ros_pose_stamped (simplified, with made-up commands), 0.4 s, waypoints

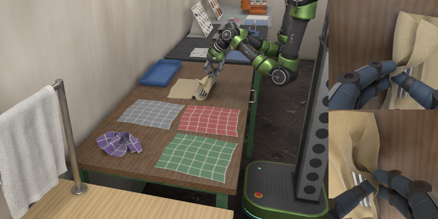R 457 -63 960, 0 0 -100, -100 1 0, 0, tips 0 -16 143, 12 -4 144, -12 -5 144. L 459 37 959, 0 0 -100, 100 -1 0, 0, tips 0 18 142, 12 8 143, -12 6 143. Base. Camera 252 1702 1585, 26 -86 -45, -96 -28 -3
right_pose: {position: {x: 0.4572, y: -0.0632, z: 0.9599}, orientation: {x: -0.704, y: 0.711, z: 0.003, w: 0.000}}
right_gripper: {position: 0.0000}
right_thumb: {thumb_x: 0.0000, thumb_y: -0.0164, thumb_z: 0.1432}
right_index: {index_x: 0.0115, index_y: -0.0042, index_z: 0.1444}
right_middle: {middle_x: -0.0115, middle_y: -0.0051, middle_z: 0.1441}
left_pose: {position: {x: 0.4588, y: 0.0374, z: 0.9592}, orientation: {x: -0.711, y: -0.703, z: 0.000, w: 0.002}}
left_gripper: {position: 0.0000}
left_thumb: {thumb_x: 0.0000, thumb_y: 0.0183, thumb_z: 0.1424}
left_index: {index_x: 0.0115, index_y: 0.0077, index_z: 0.1427}
left_middle: {middle_x: -0.0115, middle_y: 0.0062, middle_z: 0.1433}
base: {forward: 0.0000, left: 0.0000, turn_left: 0.000}

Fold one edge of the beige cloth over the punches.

right_pose: {position: {x: 0.4389, y: -0.0631, z: 0.9505}, orientation: {x: -0.704, y: 0.710, z: -0.013, w: 0.016}}
right_thumb: {thumb_x: 0.0000, thumb_y: 0.0055, thumb_z: 0.1322}
right_index: {index_x: 0.0115, index_y: -0.0211, index_z: 0.1335}
right_middle: {middle_x: -0.0115, middle_y: -0.0210, middle_z: 0.1341}
left_pose: {position: {x: 0.4394, y: 0.0383, z: 0.9503}, orientation: {x: -0.711, y: -0.703, z: -0.016, w: -0.014}}
left_thumb: {thumb_x: 0.0000, thumb_y: -0.0012, thumb_z: 0.1335}
left_index: {index_x: 0.0115, index_y: 0.0205, index_z: 0.1340}
left_middle: {middle_x: -0.0115, middle_y: 0.0212, middle_z: 0.1336}
base: {forward: 0.0001, left: 0.0002, turn_left: 0.000}
